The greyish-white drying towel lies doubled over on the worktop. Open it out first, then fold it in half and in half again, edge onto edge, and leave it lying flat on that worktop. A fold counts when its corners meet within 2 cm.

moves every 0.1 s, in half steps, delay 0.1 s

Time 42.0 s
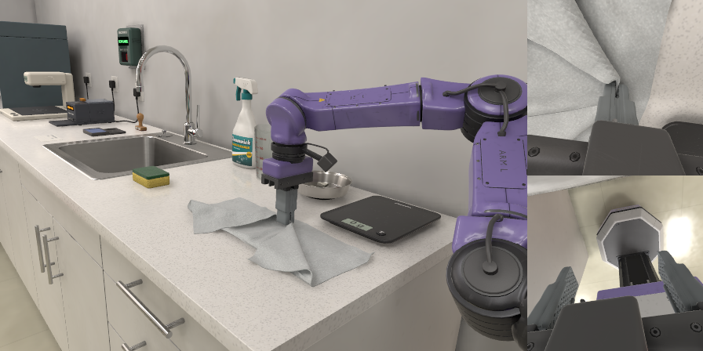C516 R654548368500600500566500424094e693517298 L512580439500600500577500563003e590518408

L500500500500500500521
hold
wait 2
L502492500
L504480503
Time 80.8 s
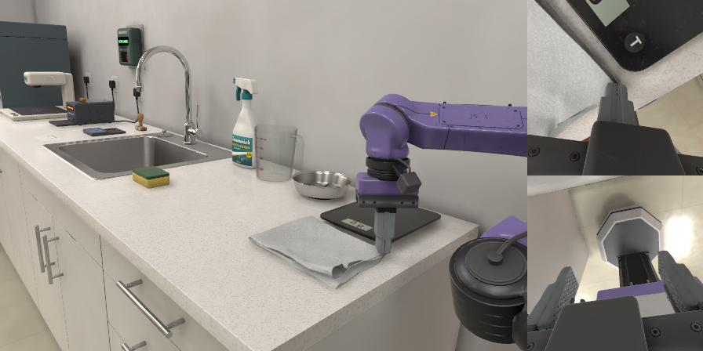C516 R654548368500600500565500424094e693517298 L553579408505600495599495488008e628528381

hold
L500498500500498500500
L500486500500496500500e501506506
L500474500498492500500e502510512
L496462497498480500500e496504514
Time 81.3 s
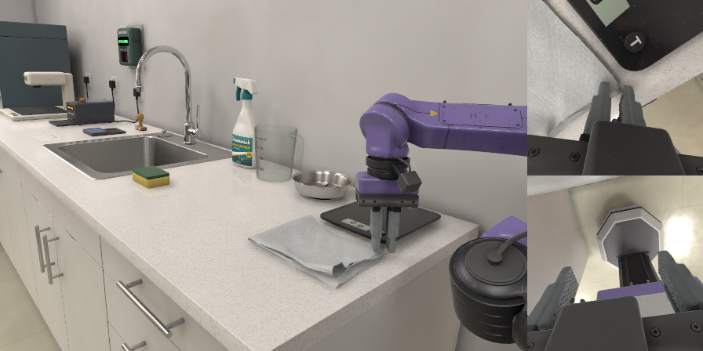C516 R654548368500600500565500424094e693517298 L553578408505600495599495489014e628529381

L489458494496466501500e488494514
L473466488494456501500e479484523
L460476482494452501500e469482536
L451488477492450501500e461482545
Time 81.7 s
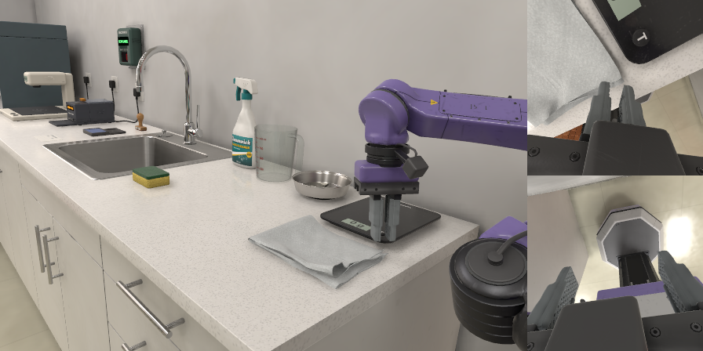C516 R654548368500600500565500424094e693517298 L551573408505600494600495503014e627528383

L445494476494450501500e458486551
L443496476494450501500
L443498476494450501500
L443498476494450501500
